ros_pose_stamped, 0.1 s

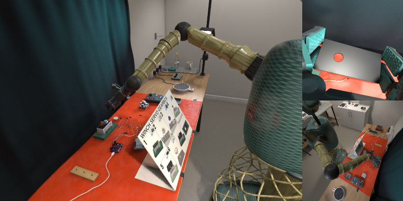R 897 -346 142, 69 -25 -68, -34 -94 1, 93. Base. Camera 594 616 701, 5 -87 -50, -100 -3 -5
pose: {position: {x: 0.8975, y: -0.3461, z: 0.1418}, orientation: {x: 0.902, y: -0.157, z: 0.396, w: 0.072}}
gripper: {position: 0.0931}
base: {forward: 0.0000, left: 0.0000, turn_left: 0.000}

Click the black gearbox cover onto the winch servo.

pose: {position: {x: 0.9158, y: -0.2976, z: 0.1413}, orientation: {x: 0.902, y: -0.156, z: 0.397, w: 0.071}}
gripper: {position: 0.0812}
base: {forward: 0.0001, left: 0.0000, turn_left: 0.000}
